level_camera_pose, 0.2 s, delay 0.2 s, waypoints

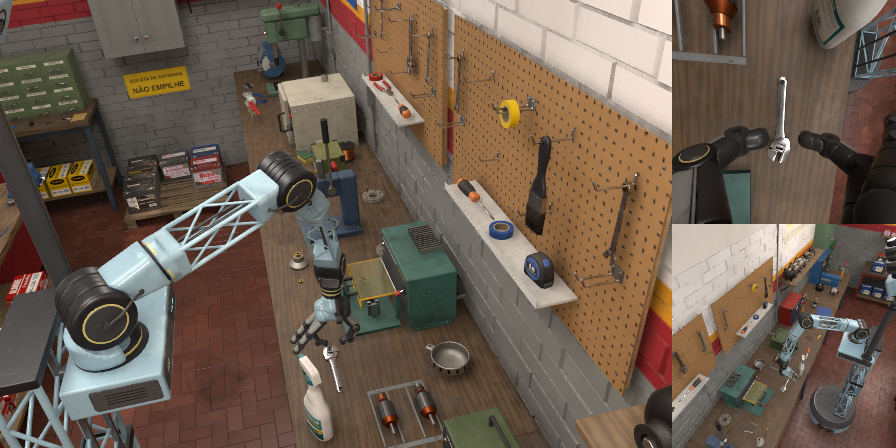R -138 1346 1385, -6 98 -21, -98 -10 -19, 35, tips 0 -30 158, 30 124 157, 0 28 160, -30 125 157. Camera 1476, -5 54 84, 100 10 0
R465836596494598479402490481035t500500500i500500500m500500500r500500500

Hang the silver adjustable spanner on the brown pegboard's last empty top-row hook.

R465853593495598480402491480035t500500499i500499501m500501499
